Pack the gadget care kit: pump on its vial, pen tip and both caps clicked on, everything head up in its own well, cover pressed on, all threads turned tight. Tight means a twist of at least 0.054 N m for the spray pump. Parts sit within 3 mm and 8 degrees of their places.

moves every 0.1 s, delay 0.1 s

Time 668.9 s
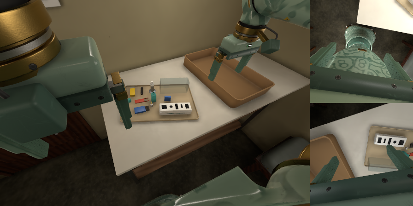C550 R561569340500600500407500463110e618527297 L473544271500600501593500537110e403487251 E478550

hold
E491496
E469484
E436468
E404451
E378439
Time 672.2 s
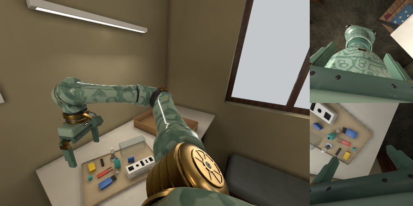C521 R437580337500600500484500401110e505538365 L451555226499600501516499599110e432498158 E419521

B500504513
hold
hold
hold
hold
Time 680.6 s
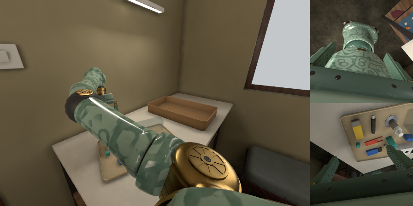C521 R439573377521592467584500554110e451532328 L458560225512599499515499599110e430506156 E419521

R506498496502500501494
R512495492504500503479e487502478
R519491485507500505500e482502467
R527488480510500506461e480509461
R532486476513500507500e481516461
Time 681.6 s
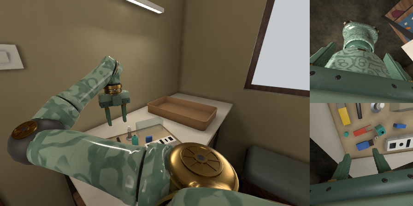C521 R460564362503600496584500554050e438542302 L458561225512599499515499599110e430506156 E419521

R508497495501500501500
hold
hold
hold
R501498499 L501499500
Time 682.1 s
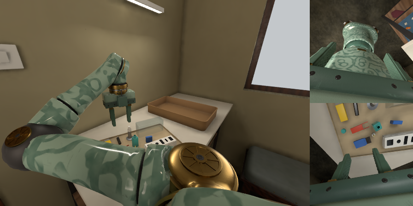C521 R464563359500600500584500555050e438542301 L458561225512599499515499599110e430506156 E419521

R502493499e502494499 L502493500e505492500
R502484500e506484497 L502485500500500501500e511479498
R503478500501500501500e509477495 L503478499e516470496
R502477499e509476494 L502477499e516469496
R500481500500500500500e508479495 L500481500e513474497
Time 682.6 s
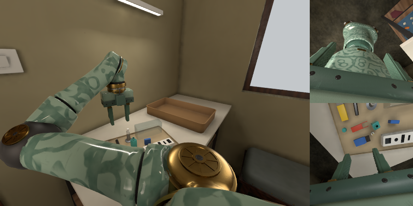C521 R462562359499600500584501554050e437541301 L456560225511599499515499599110e431503156 E419521

R498488501e506486497 L498488500500500499500e508483499
R498496500500500499500 L498495500
hold
hold
hold
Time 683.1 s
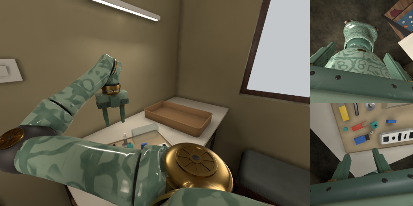C521 R457564360500600500584500554050e436542299 L452561226512599499515499599110e431502155 E419521

hold
hold
R501499501500501500500
R503497503501502499500
R505495505503504498500
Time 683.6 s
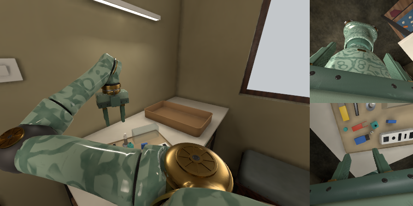C521 R458563360500600500584500554050e436542300 L452561226512599499515499599110e431502155 E419521

R506494507504506496500
R507492509506507495500
R509490511507509494500
R510487512509511493500e502512511
R511484514511512492500e503515513
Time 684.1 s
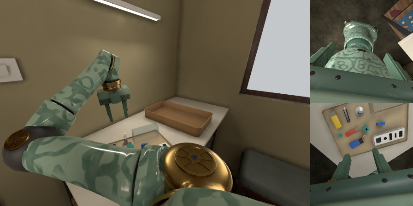C521 R461560364508599509590489543050e437545302 L452561226512599499515499599110e431502155 E419521

R512482515512513491500e504515515
R512480515514515491500
R511477514517516490500
R510474513519517488500
R508471511521517487500e508522518
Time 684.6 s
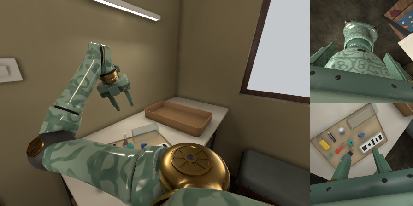C521 R467549372530591528593466512050e438553310 L452561226512599499515499599110e431502155 E419521

R505470509524517487500e511524520
R501469507526517486500e512525519
R496468505529516485500e514524519
R491468501532514484500e516525520
R488468497536514484500e519525521
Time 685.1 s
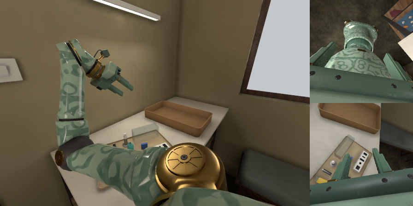C521 R468533377562561549578450463050e444565319 L452561226512599499515499599110e431502155 E419521

R489468490541516487500e521522524
R494467482548516493500e524517527
R501466475553515498500e525510529
R507468469556514502500e526503529
R508472465558511504500e527499529
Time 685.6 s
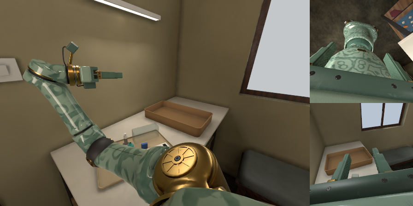C521 R463515369585503552552491415050e456574332 L452561226512599499515499599110e431502155 E419521

R506478463559506503500e528497528
R503485461561502501500e529496527
R500491461562498499500e531494526
R499497467559492496500e532493524
R498499486550482494500e531493521
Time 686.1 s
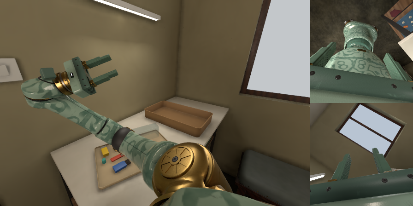C521 R465505350589461524545577455050e471573347 L452561226512599499515499599110e431502155 E419521

R496494517532468495500e526493516
R491491543509459497500e516495510
R484494554493458499500e507498504
R476501553486459500500e504499502
R469507547484458502500e503499501
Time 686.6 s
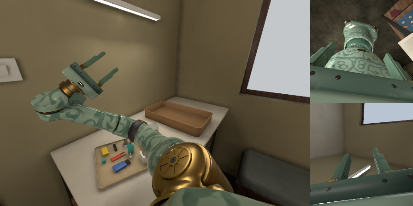C521 R460503361567445550551583522050e482570354 L452561226512599499515499599110e431502155 E419521

R463514538482458503500e503500501
R458519527481459504500e502500501
R457523517479462504500e502500501
R460526510477464503500e503501501
R466526504475468500500e502504500
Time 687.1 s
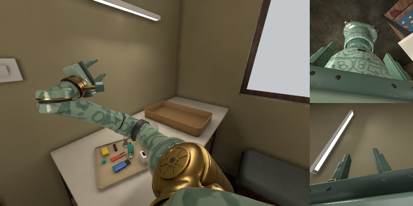C521 R440512380513473596527594522050e484570355 L452561226512599499515499599110e431502155 E419521

R473525499475470497500e500506498
R479523494476471495500e500508497
R483520489478471494500e500509497
R487519485482472493500e502508498
R490522484486472489500e509507501
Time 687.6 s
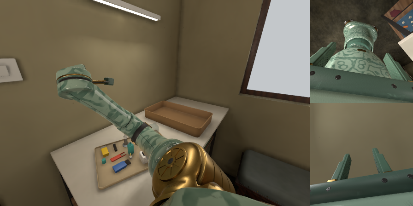C521 R425526379459518589527596494050e485573354 L452561226512599499515499599110e431502155 E419521

R492532488490473481500e520502506
R496546495495475470500e534494513
R502557502498477463500e543484516
R510559506497479462500e545475516
R518554505495480464500e541469513
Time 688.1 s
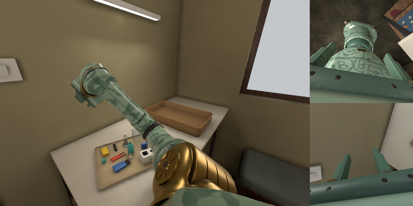C521 R422547374440555558568573501050e499572359 L452561226512599499515499599110e431502155 E419521

R523546502494482467500e535465510
R524537500493484471500e528462507
R524529498491486475500e522462504
R523522496490487478500e517462502
R521516494490488482500e512464500
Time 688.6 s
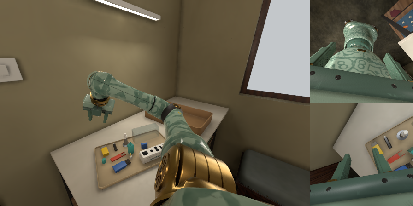C521 R434570376467588533594526523050e516554364 L452561226512599499515499599110e431502155 E419521

R519511493490490485500e508465498
R516506493491492487500e503467497
R512503492492493489500e500470496
R509501492492493491500e498474496
R506500493493494493500e496478496
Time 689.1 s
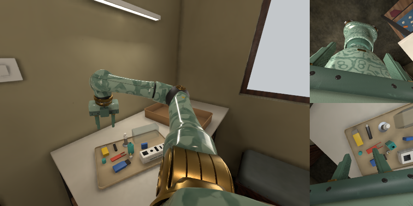C521 R443576372489598513593505537050e520536363 L452561226512599499515499599110e431502155 E419521

R504499494494496495500e496481496
R503499494495497496500e496484496
R502498495496497497500e496488497
R502498495497498497500e496489497
R501499497498499498500e497493498
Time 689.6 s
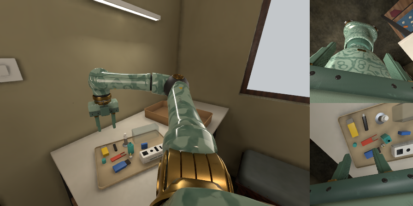C521 R445576369498600502589501545050e518526360 L452561226512599499515499599110e431502155 E419521

R500499498499499499500e498497499
R500499499e500500500
Re501500500
hold
hold
R502504500499505500500
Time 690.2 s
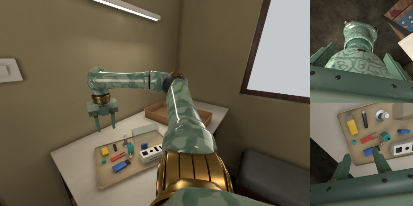C521 R445576368500600500589500546050e516524360 L452561226512599499515499599110e431502155 E419521

R503509500497511499496
R505515500494518498500
R506520500493525498497
R507525501492530499500
R508526501491532499496
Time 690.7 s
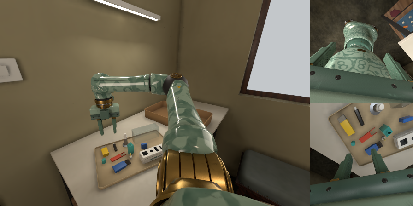C521 R446582368501600492598500521043e517526360 L452561226512599499515499599110e431502155 E419521

R508527500490533500500
R508527500490533502497
R508528500490533503500
R508527500491532504497
R508526501492531504500
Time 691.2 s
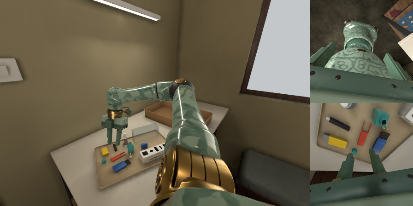C521 R450598368489596476592500460036e524530361 L452561226512599499515499599110e431502155 E419521

R508522501494528505500
R506517500496521504500
R504510500497513503500
R502505500499506502500
R501501500500502500500
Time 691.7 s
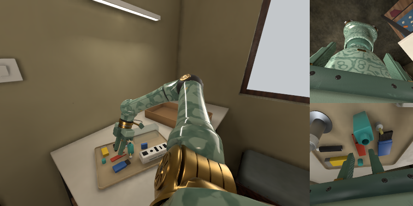C521 R453609369471592475565500424033e530526359 L452561226512599499515499599110e431502155 E419521

R500499500500500500500
hold
hold
R500503499
R500506499
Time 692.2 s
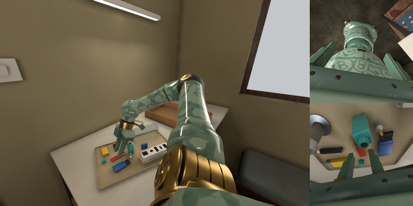C521 R453609369470592475564500423033e530526358 L452561226512599499515499599110e431502155 E419521

R500510500500499500500
R500513500
R500511500
R500507500
hold
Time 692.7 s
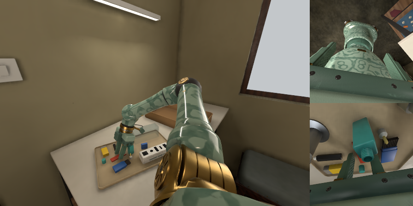C521 R453615369470592475565500424033e529529360 L452561226512599499515499599110e431502155 E419521

hold
R500499499500500500480
hold
hold
R501500500
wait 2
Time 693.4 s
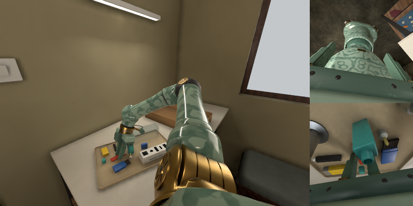C521 R453615369470592475565500424021e529529360 L452561226512599499515499599110e431502155 E419521

R500492500
R500483500
R501472499
R502463500501500499500e504478492
R507458501504501495500
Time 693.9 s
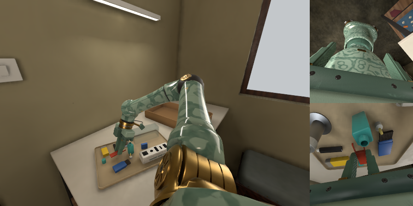C521 R453606369470592475564500423021e530526358 L452561226512599499515499599110e431502155 E419521

R515459501508501490500
R526464503513502483500
R535471505518504476500
R540483505521505472500e479458476
R543494505522504469500e478475485
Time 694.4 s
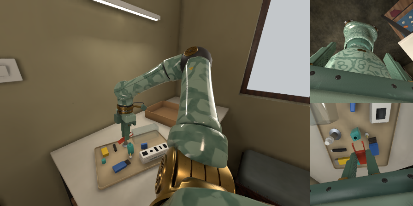C521 R466588371498600499560500420021e529505348 L452561226512599499515499599110e431502155 E419521

R543504507522504469500e474489495
R543510507522505469500e468497501
R544512506521505468500e458502504
R543512506520505468500e451507506
R542512506519505469500e449515508
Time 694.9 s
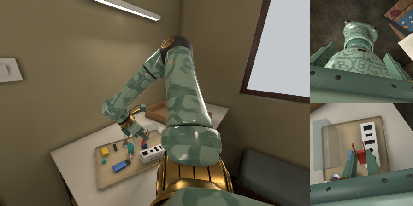C521 R489591373554577533553500415021e513498345 L452561226512599499515499599110e431502155 E419521

R539511505517504472500e452523509
R530508504512503478500e461522506
R519505503508502486500
R510502501504501493500
hold
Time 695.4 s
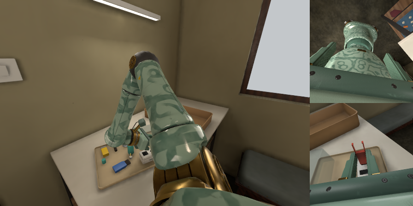C521 R505596376581540543547500412021e491507348 L452561226512599499515499599110e431502155 E419521

hold
hold
R500502500
R501504500
R501506500
R500507500500500500500
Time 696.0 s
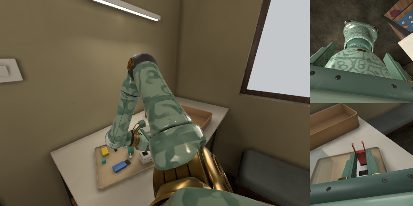C521 R505597376581539543547500412021e489509349 L452561226512599499515499599110e431502155 E419521

R500506500
R501504500
hold
hold
hold
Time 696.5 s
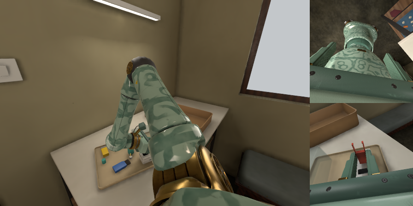C521 R505600376581539543547500412021e488511350 L452561226512599499515499599110e431502155 E419521

R500502500
R500505500
R500509500
R500511500
R501509499
R501506499
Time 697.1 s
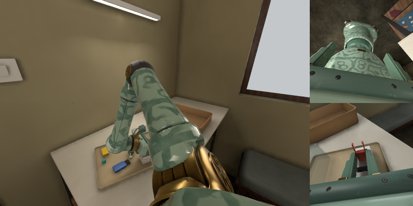C521 R505603376581539543547500412021e486514351 L452561226512599499515499599110e431502155 E419521

hold
R500501500500500500510
R500500500500500500507
hold
hold
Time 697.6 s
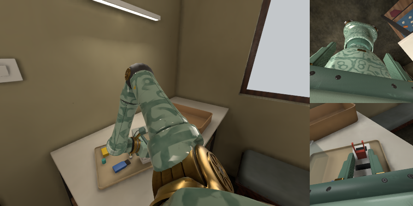C521 R505605376581539543547500412029e486516352 L452561226512599499515499599110e431502155 E419521

hold
hold
R500493500
R500485500
R501474500
R500465500e515473489
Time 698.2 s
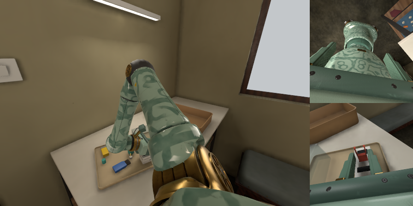C521 R505601376581539543547500412028e487513350 L452561226512599499515499599110e431502155 E419521

R494462500498496503500e530472491
R488466500496492507500e538474492
R479477500492486511500e542482495
R469490501489480514503e547494502
R464503502485476516500e549509509
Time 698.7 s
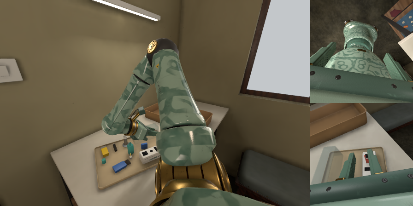C521 R497585376567554551561499421028e504499346 L452561226512599499515499599110e431502155 E419521

R462511501483475517500e549521514
R461515501481475516500
R460515501480474514500
R460515501478474511500
R460516500477474509503
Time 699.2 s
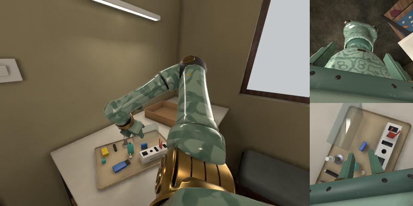C521 R476591377523585547591499458031e528511353 L452561226512599499515499599110e431502155 E419521

R461516501477474507500
R461515501476474505504
R460515501475475503500
R460515502476475500500 L500500500
R460516502476475498500
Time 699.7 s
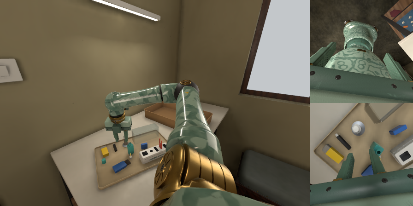C521 R455599378500600509600499505035e527532361 L452561226511599499515499599110e431502155 E419521

R463517502476476496500e437586502
R465517502478477493503e425561490
R465514500482477492500e421526483
R472510499487482493500e435502482
R482506499492489495500e454494485
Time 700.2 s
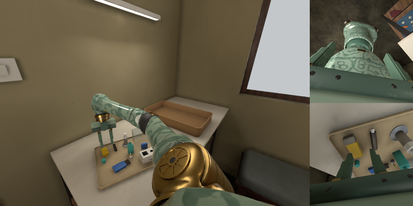C521 R436607378515594470588501548038e494564360 L452561226511599499515499599110e431502155 E419521

R493502500497495497500
R499501501500498499500
R501500501
hold
hold
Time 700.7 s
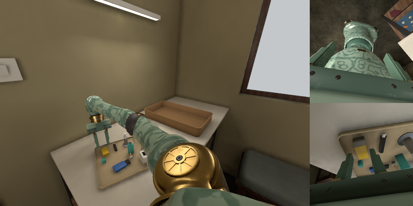C521 R432608378521592467584500555038e480562355 L452561226512599499515499599110e431502155 E419521

R501503500
R502506499
R502510498e504502501
R502513499
R501511500
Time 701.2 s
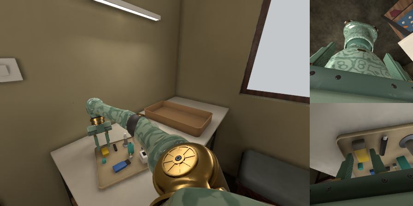C521 R433612378521592467584500554038e482564356 L452561226512599499515499599110e431502155 E419521

R500507500
R500503500
R501501500
hold
hold
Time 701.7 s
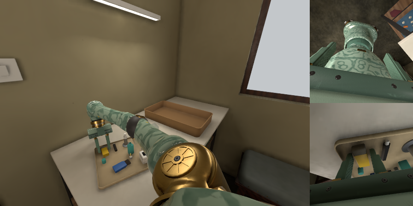C521 R433615378521592467584500554038e481565355 L452561226512599499515499599110e431502155 E419521

R500499499500500500481
hold
R501499500
hold
hold
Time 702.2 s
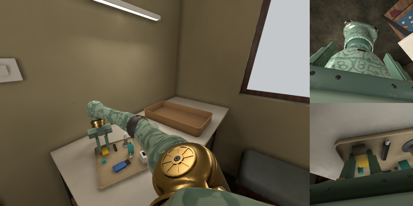C521 R433615378521592467584500554027e481565355 L452561226512599499515499599110e431502155 E419521

hold
R500493500500500500490
R500485500
R501474499
R502465499501500500500
R505459500503503501500
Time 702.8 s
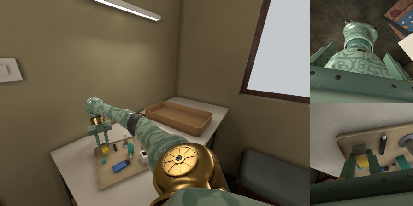C521 R433609378521592467584500554027e482562356 L452561226512599499515499599110e431502155 E419521

R512456500505507503500
R523456499510513506500
R533458499515519508500
R539465500519523508500
R542474500521525506500
